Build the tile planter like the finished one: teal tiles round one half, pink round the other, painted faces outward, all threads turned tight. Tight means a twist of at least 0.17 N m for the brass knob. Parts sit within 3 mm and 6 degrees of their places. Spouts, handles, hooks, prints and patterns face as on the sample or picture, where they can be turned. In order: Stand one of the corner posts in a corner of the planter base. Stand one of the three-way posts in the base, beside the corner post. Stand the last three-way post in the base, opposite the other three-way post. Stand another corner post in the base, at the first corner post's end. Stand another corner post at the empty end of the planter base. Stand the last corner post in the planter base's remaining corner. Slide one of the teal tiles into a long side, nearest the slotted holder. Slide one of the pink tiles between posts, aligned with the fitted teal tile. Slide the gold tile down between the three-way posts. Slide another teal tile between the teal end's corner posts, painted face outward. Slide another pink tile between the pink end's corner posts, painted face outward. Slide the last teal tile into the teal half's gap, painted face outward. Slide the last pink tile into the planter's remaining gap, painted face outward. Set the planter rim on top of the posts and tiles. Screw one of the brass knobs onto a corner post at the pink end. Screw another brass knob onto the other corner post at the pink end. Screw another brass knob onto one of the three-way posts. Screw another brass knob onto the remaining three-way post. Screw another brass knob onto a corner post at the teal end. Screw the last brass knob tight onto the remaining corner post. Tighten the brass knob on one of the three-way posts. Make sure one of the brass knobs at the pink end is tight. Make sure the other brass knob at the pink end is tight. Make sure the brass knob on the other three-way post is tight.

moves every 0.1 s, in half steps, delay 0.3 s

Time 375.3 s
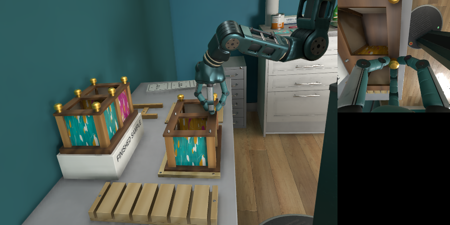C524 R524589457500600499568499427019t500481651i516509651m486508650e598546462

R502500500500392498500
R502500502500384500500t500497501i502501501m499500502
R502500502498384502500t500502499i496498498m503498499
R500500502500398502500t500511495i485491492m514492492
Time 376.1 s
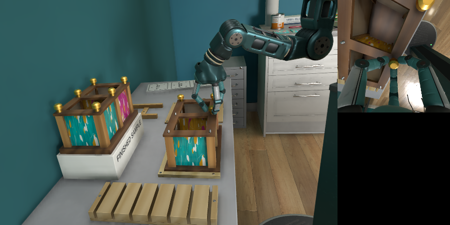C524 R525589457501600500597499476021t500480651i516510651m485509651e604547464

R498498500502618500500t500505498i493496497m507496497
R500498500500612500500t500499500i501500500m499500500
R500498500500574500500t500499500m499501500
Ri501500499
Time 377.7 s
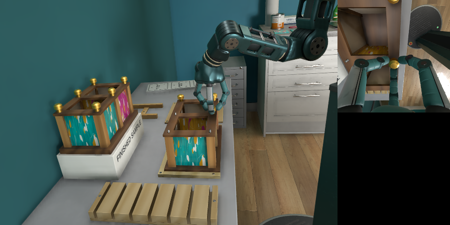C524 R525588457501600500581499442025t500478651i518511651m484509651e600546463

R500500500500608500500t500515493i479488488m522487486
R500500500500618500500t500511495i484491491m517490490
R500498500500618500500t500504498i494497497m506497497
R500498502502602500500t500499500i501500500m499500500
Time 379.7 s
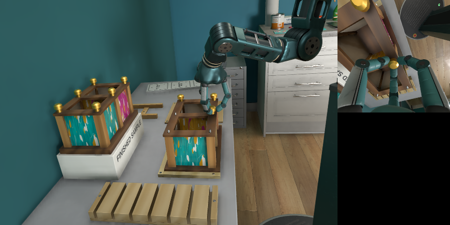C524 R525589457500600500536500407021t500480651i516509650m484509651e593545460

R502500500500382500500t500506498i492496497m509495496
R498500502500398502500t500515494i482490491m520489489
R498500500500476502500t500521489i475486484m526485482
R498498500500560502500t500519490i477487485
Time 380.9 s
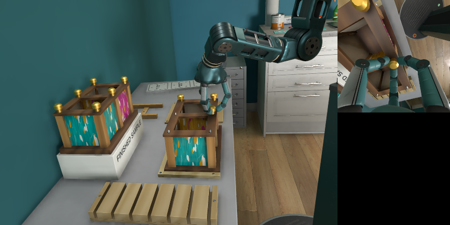C524 R525589457500600499536500407021t500480651i516509650m484509651e593545460

R502500500500382502500t500505499i494497499m508496497
R500500502500398502500t500514494i483490492m518489490
R500500502500476502500t500521489i474485483m526485482
R500500500500560500500t500518490i477487484
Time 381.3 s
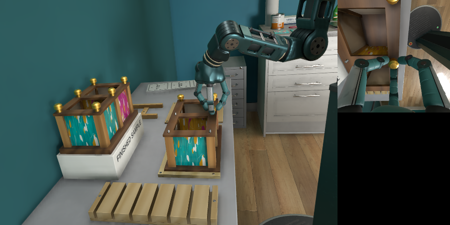C524 R525589457501600500581499442024t500478651i518510650m483510651e600546463

R500500500500608500500i478488486m524486484
R500498500500618500500t500511495i486492492m516491491
R500498500500618500500t500504499i495497498m506497498
R500498500500610500500t500499500i501500500m499500500
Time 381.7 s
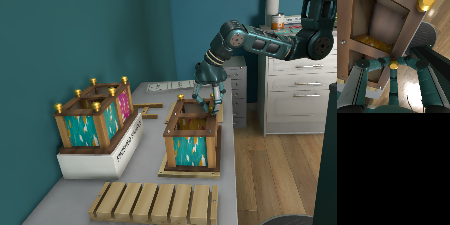C524 R525589457501600500592500461019t500481650i515509650m485508651e603547464

R500498502500572500500t500499500
Rt500499499i501500499m499500499
R500500500500504500500
hold
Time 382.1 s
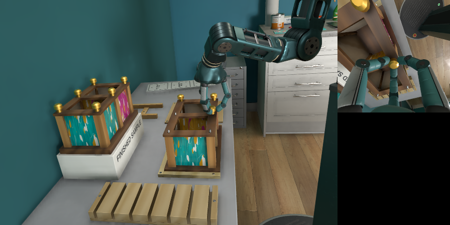C524 R525589457500600499534499406021t500480651i516509651m484509651e592545460

R500500500
R500500500500492500500
R500500500500454500500m501499500
R502500500500410500500
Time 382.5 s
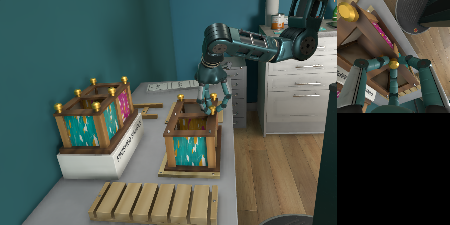C524 R525589457500600500522500402024t500479650i518510650m483510651e590544459

R502500500500386500500i499499500
R502500500500384500500t500498502i504502502m499500501
R502500500500384500500t500500502m498501501
R500500502500398502500
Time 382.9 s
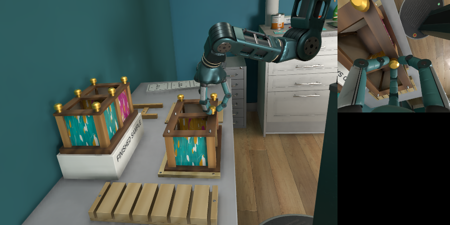C524 R524589457500600500551499414024t500479650i518510650m483510651e595545461

R500500502500476502500t500503501i502501501m498501501
R500500500500560500500t500499500i499500500m501500500
R500500498500606500500t500508496i488493495m512493494
R500500500502616500500t500512494i483490492m517490491
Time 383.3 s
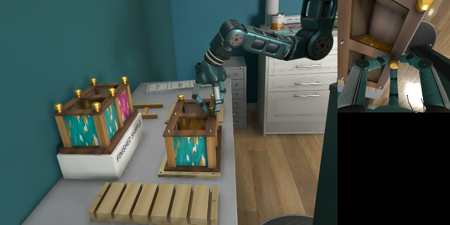C524 R525589457501600500597499476028t500478652i521512652m482510652e604547464

R500500500502618500500t500508496i490494495m510494495
R500498502500604500500t500501499i500500501m500500499
R500498502500526500500t500496501i505503502m494503501
R502498502500440500500t500495501i506503502m493504501
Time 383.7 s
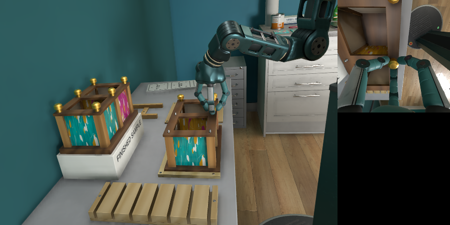C524 R525589457500600499569499427020t500480651i516509650m485509651e599546462

R502500500500392500500i505503502m494504502
R502500500500382500500t500502501i499500501m500500501
R500500500500382500500t500504500i496498500m503498500
R498500500500398502500t500505500i495497500m504498500
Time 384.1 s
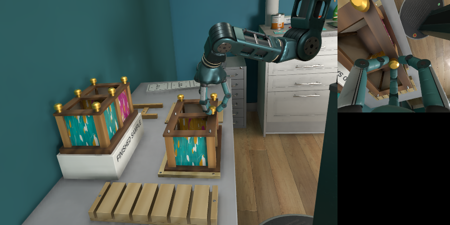C524 R524589457500600500550499414028t500477652i519511652m481511651e595545461

R498500500500476502500t500504500i496498500m504498500
R500500500500560500500t500502499i497498499m502499499
R500500500500606500500t500507497i491495495m508495496
R500500500500616500500i491495495m508495496
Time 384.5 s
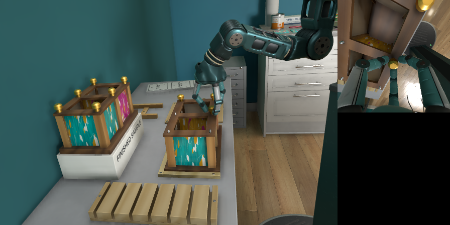C524 R525589457501600500597499476026t500479652i518510653m481511652e604547464

R500498500502618500500t500502499i498499499m502499499
R500498500502604500500t500499501i502501501m498501501
R500498500502526500500t500498501i503502501m497502501
R500498500500440500500t500497501i503502501m497502501
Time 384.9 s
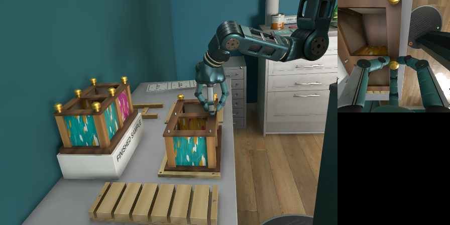C524 R525589457501600499569499427021t500481652i516509652m484509651e598546462

R502500500498392500500t500497500i503502500m497502500
R504500503500382500500t500504499i497498499m502499500
R502500500500382500500t500506498i495497498m504498499
R498500500500398502500t500512496i487492494m512493495
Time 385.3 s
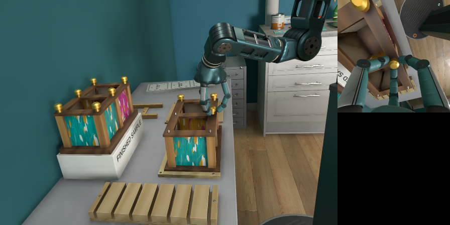C524 R524589457500600500550500414026t500478653i518511653m481511652e595545461

R498500500500474502500t500516492i482489489m518490490
R500500498500560502500i483490490
R500498498500608500500t500513494i486492492m515492492
R500498498500618500500t500509496i490494495m510494495
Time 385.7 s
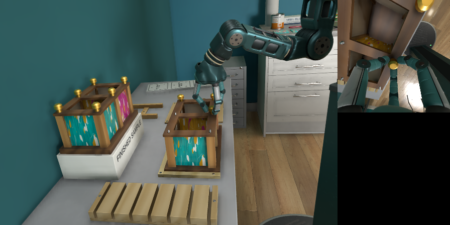C524 R525589457501600500597499476021t500480652i516509651m483510652e604547464

R498498498500618500500t500503499i496498499m504498499
R498498500502604500500t500499500i501500500m499500500
R498498500502526500500t500499500m499501500
R500500500500442500500t500498499i501501499m498501499
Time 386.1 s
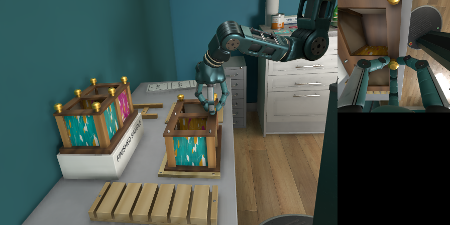C524 R525589457501600499569499427020t500481652i515508651m484509651e599546462

R502500500500394500500t500498500i501501500m498501500
R502500502500384500500t500500501i502501501m501500501
R502498502500384500500t500504499i497498499m503498499
R500500502500400500500t500513495i486492493m514492493
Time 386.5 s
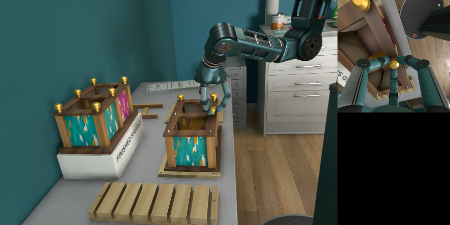C524 R524589457500600500551499414024t500479652i517510652m483510651e595545461

R498500500500476502500t500520490i476486486m523487486
R500500500500560500500
R500500498500606500500t500517491i481489488m519489488
R498500500502618500500t500512494i486492492m514492492
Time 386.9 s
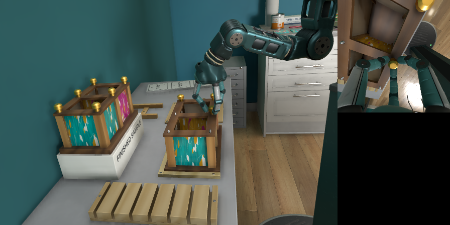C524 R525589457501600500597499476021t500480652i516509651m484509651e604547464

R498498500502618500500t500504498i495497498m505497498
R500498500500612500500t500499500i501500500m499500500
R500498502500574500500t500499500
R500500502t500499500i501501500m499501500
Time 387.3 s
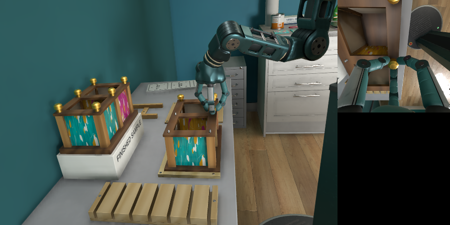C524 R525589457500600499569499427019t500481652i515508651m485509650e599546462

Rt500498500i501501500m499501500
hold
Ri501500499m499501499
hold
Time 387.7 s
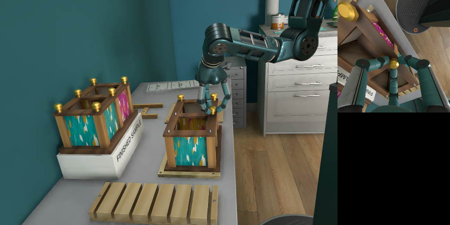C524 R525589457500600499522500402023t500479652i517510651m483510651e591544459

R500500500500476500500
R500500500500432500500m500500501
R502500500500396500500t500499500i501501501m499500501
R502498500500384500500
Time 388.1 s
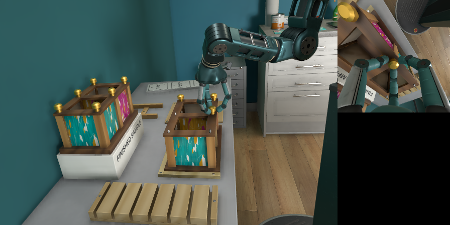C524 R525589457500600500522500402026t500477652i518510651m482511650e590544459

R502498500500382500500t500504501i499500502m501499502
R500500500500384502500m502499501
R498500502500434502500t500505500i497498501
R500500502500522502500t500502499i498499499m502499499
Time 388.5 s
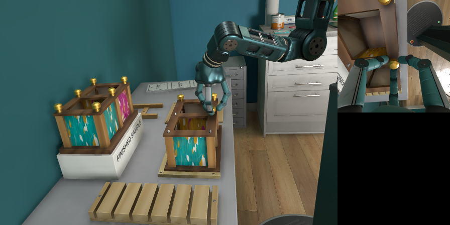C524 R525589457501600500575499434028t500477652i519511651m481511651e599546462

R500500500500588500500t500505497i494497497m506497497
R500500498500614500500t500506497i493496496m508495496
R500500500502618500500t500503499i497498499m503498499
R500498500502618500500t500500501i501501501m499501501
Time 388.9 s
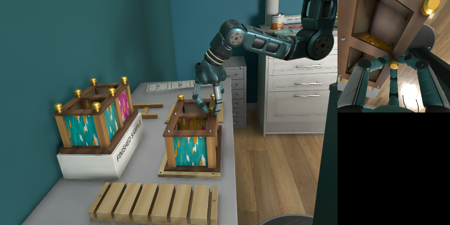C524 R525589457501600500595499469023t500480653i517510653m483510652e604547464

R500498500500568500500t500498501i502501501m498501501
R500500500500480500500t500498500i503501500m497501500
R502500500500410498500t500497500i503501500m497502500
R502500500500384500500t500497500i503502500m497502500
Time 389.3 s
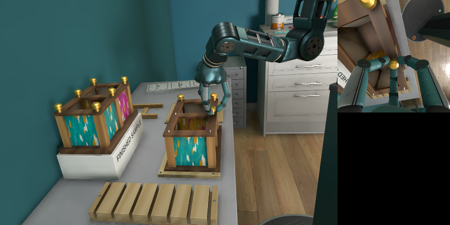C524 R525589457500600500542500409022t500480653i516509652m483510652e594545460

R502500500500382500500t500502499i499499500m501499500
R500500500500384500500t500508497i492495497m508495497
R498498502500434502500t500503499i498499500m502499500
R498500500500522502500t500502499i499499499m501499499
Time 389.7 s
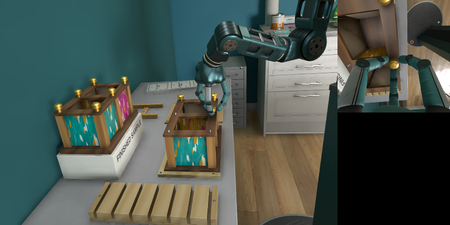C524 R525589457501600500575499434029t500477653i520511652m480511652e599546462

R500500500500588500500t500508497i492495496m508495496
R500500500500614500500t500513494i485491491m516491491
R500500500500618500500t500506498i493496497m507496497
R500498500502618500500t500499500i502501501m498501501
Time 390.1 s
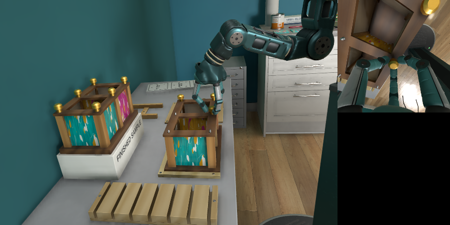C524 R525589457501600500595499469024t500479652i517510652m483510652e604547464

R500498500502568500500t500497500i503502501m497502501
R500500500500480500500t500497500
R502500500498410500500t500497500i503501500m497502500
R502500502500386500500m498501500
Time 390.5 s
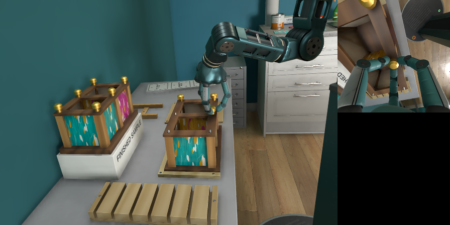C524 R525589457500600500542499409021t500480652i516509651m484509651e594545460

R502498500500382500500t500504501i497498501m503498501
R500500500500382500500t500504501i497498501m503498501
R498500500500434502500t500504500
R498500500500522502500t500502498i498499498m502499498
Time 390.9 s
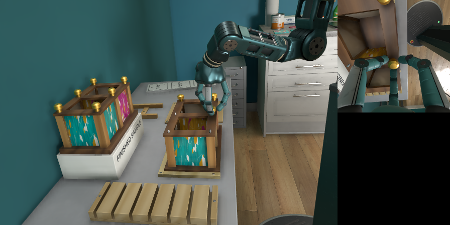C524 R525589457501600500575499433029t500477652i519511652m480511652e599546462

R500500500500588500500t500505497i494497496m506497496
R500500500500614500500t500504498i496498497m504498497
R500498500502618500500t500502500i498499500m502499500
R500498500502618500500t500500501i501500501m499500501
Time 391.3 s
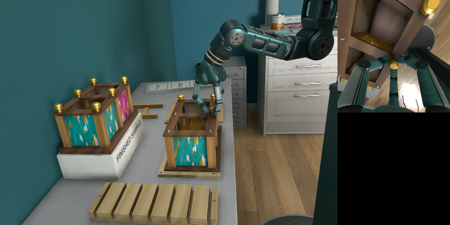C524 R525589457501600500595499469023t500480653i517510653m483510652e604547464

Rt500499501i502501501m499501501
R498500500500480500500t500498500i502501500m498501500
R500500500500410500500t500497500i503501500m498501500
R502500500500384500500t500496500i503502500m497502500
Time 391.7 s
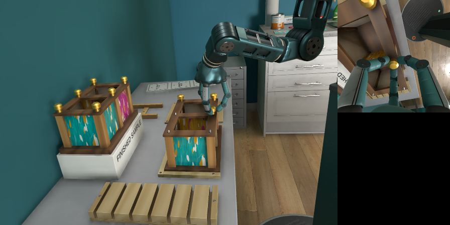C524 R525589457500600500542500409023t500479653i516509652m483510652e594545460

R502498500500382500500t500504499i497498499m503498499
R500500502500384502500t500511496i488493495m511493495
R498500502t500505499i496498500m504498500
R500500500500522502500t500506497i494497497m506497497
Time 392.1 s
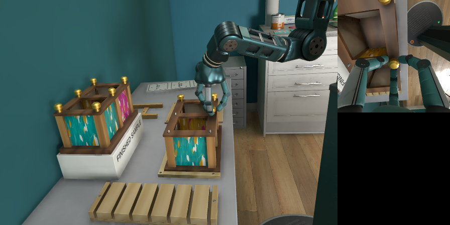C524 R525589457501600500575499434029t500476653i519511652m481511652e599546462

R500500500500590500500t500512494i486492492m514492492
R500500500500614500500t500516492i482490488m519489488
R498500500500618500500t500508497i491495496m509495496
R500498500500618500500t500499501i501501501m499500501
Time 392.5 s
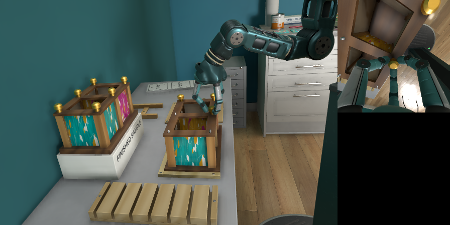C524 R525589457500600500595500469022t500480652i516509652m484509652e604547464

R500498500502592500500t500498501i502501501m498501501
R500500502502548500500t500498500i502501500m498501500
Rt500497500i502501500m498501500
R500500500i502501500m498501500
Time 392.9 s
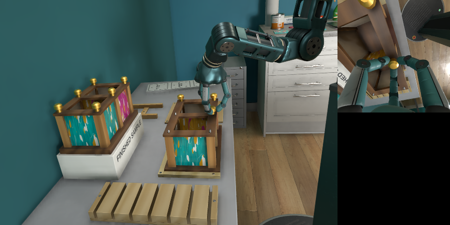C524 R525589457500600499542499409021t500480652i516509651m484509651e594545460

Rt500498500i502501500m498501500
R500500498498474498500i502501500m498501500
R500500500498430498500t500499500i502501500
R500500500500396500500i502501501
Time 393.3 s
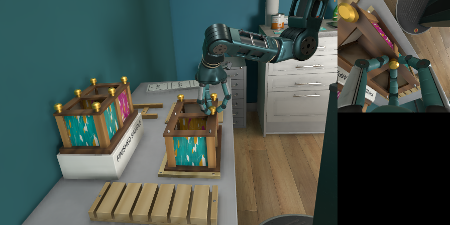C524 R525589457500600500522500402027t500477652i518510652m481511652e590544459

R502500502500384502500
R502500500500382502500t500505500i497498501m503498501
R500500500500384502500
R498498500500434502500t500505500i495497500m504498500
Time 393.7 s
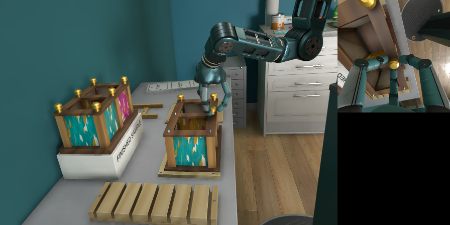C524 R525589457501600500559499420031t500476652i520512652m480512652e596546461

R498500502500522500500t500502499i497498498m503499498
R500500500500588500500t500505497i493496496m506496496
R500500500500614500500t500506496i492495495m508495495
R500498500500618500500t500503499i497498499m503498499
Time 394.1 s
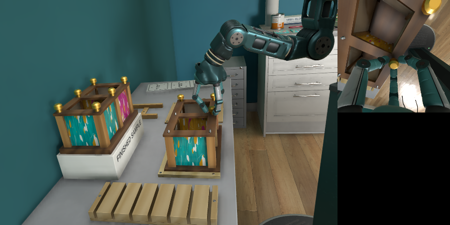C524 R525589457500600500598500478024t500480653i518510653m482510653e605547464

R500498500502618500500t500499501i501501501m499501501
R498498500502568500500t500498501i502501501m498501501
R498498500500478500500t500498501i502501501m498501501
R500500500498410500500t500497500i502501500m497502500
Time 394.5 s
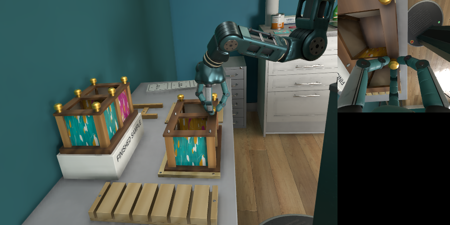C524 R525589457500600499560499420021t500481651i516509651m484509651e597546462

R504500501500386500500t500497500i503502500m497502500
R502500500500384500500t500502499i498499499m501499499
R500500502500382500500t500508498i491495497m508495497
R498500502500432502500t500502500i498499500m501499500
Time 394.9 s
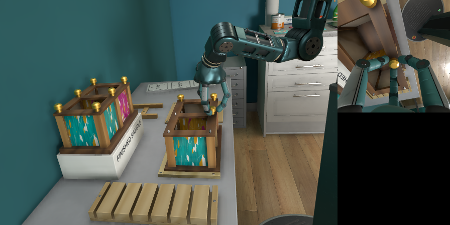C524 R524589457501600499560499420027t500478653i519511653m481511652e596546461

R500500500500522502500t500501500i499500500m500500501
R500500500500590500500t500506497i492495496m507496497
R498500500502614500500t500513494i484491491m516491492
R498500500502618500500t500511495i486492493m513492493
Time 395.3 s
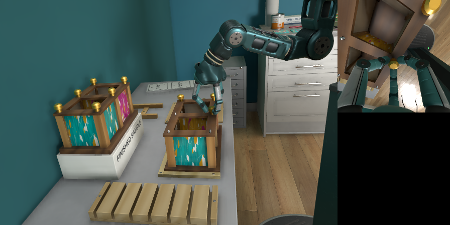C524 R525589457501600500598499479022t500480652i516509652m483510651e604547464

R498498500502618500500t500504498i495497497m505497497
Rt500497500i503502500m497502500
R498498500500480500500t500495501i506504501m494503501
R500498500500410500500t500494501i506504501m494503501
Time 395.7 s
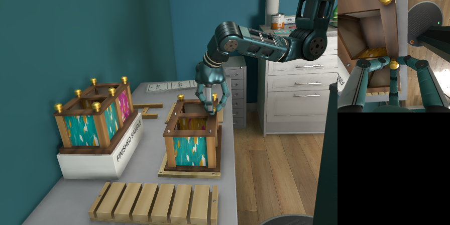C524 R525589457501600500560499420020t500481651i515509651m484509651e597546462

R504500503500386500500t500496501i505503501
R504500503500382500500t500504501i497498501m503498501
R502500500500384500500t500505500i496498500m503498500
R498500500500434502500t500506500i495497500m504498500
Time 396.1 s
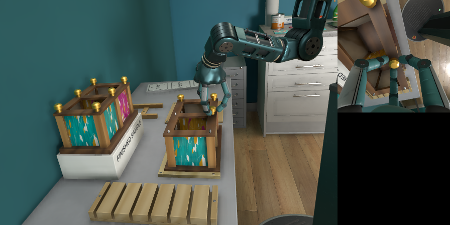C524 R524589457501600500559499419030t500476652i520512652m480512652e596546461

R498500500500522502500t500503499i497498499m502499499
R500500500500588500500t500506497i493496496m507496496
R500500500500614500500t500508496i490494495m510494495
R500500500500618500500t500507496i492495495m508495496
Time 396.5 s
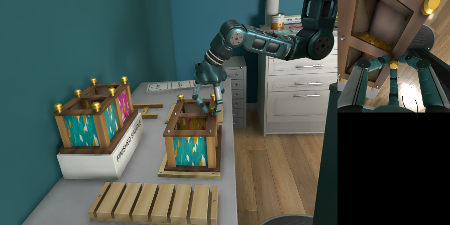C524 R525589457500600500598500478025t500479653i518511653m482511652e605547464

R500498500500618500500t500502499i498499499m502499499
R500498500502568500500t500496500i503502500m497502501
R500498500502478500500t500495501i505503502m495503502
R500498500500410500500t500494501i505503501m495503502
